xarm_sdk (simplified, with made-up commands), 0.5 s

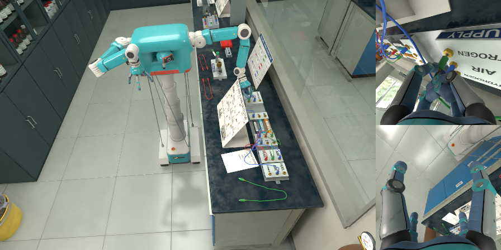R 401 -120 1290, 0 0 -100, 0 100 0, 126, tips 0 -73 123, 72 0 123, 0 72 123, -72 0 123. L 237 638 933, 63 31 -71, -63 -33 -70, 0, tips 0 -17 96, 8 0 123, 0 17 68, -8 0 123. Base. Camera 1650 225 2226, -67 -4 -74, 3 100 -8
right.set_servo_cartesian([400.8, -120.4, 1289.7, 180.0, -0.1, -180.0])
right.set_gripper_position(850)
right.move_thumb(0.0, -72.6, 123.2)
right.move_index(72.4, 0.0, 123.3)
right.move_middle(0.0, 72.4, 123.3)
right.move_ring(-72.4, 0.0, 123.3)
left.set_servo_cartesian([237.5, 638.1, 933.4, -135.5, -0.9, -63.3])
left.set_gripper_position(0)
left.move_thumb(0.0, -17.4, 95.7)
left.move_index(8.2, 0.0, 123.1)
left.move_middle(0.0, 16.5, 68.0)
left.move_ring(-7.6, 0.0, 123.4)
base.move(0.0, 0.0, 0.0)

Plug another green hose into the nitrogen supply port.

right.set_servo_cartesian([400.8, -120.1, 1289.8, 180.0, -0.1, -180.0])
right.move_thumb(0.0, -72.5, 123.2)
left.set_servo_cartesian([237.4, 637.6, 930.5, -135.6, -0.9, -63.3])
left.move_thumb(0.0, -23.3, 85.2)
left.move_index(2.1, 0.0, 122.9)
left.move_middle(0.0, 17.5, 78.8)
left.move_ring(-3.3, 0.0, 122.6)
